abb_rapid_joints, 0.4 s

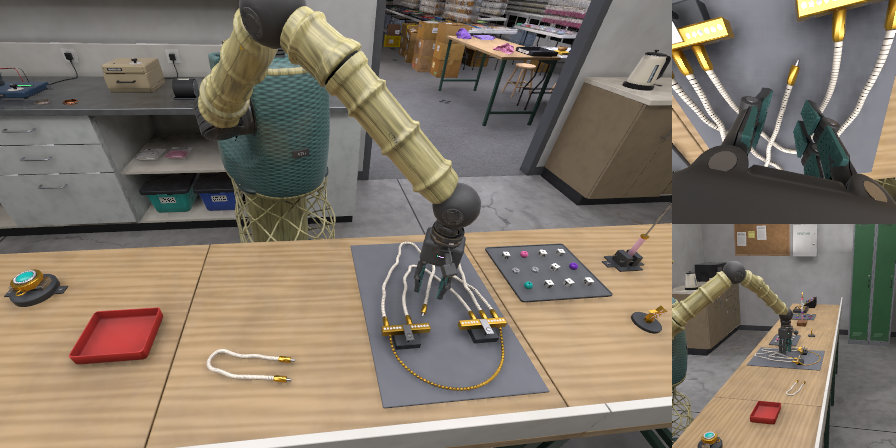R joints 130 -6 28 86 -21 -49 -93, 789 80 58, -3 2 -100, -77 -64 1, 40. Torso joints 545. Base. Camera 1123 -371 625, -69 39 -61, 47 88 2
MoveAbsJ [130.0,-5.7,27.7,85.6,-20.6,-49.4,-93.1], vmax, fine, tool0;
g_MoveTo 40.5;
Set_torso [544.6];
Set_base [0.0,0.0,0.0];

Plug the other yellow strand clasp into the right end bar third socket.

MoveAbsJ [127.4,-5.1,27.5,85.1,-20.6,-47.8,-93.4], vmax, fine, tool0;
g_MoveTo 23.8;
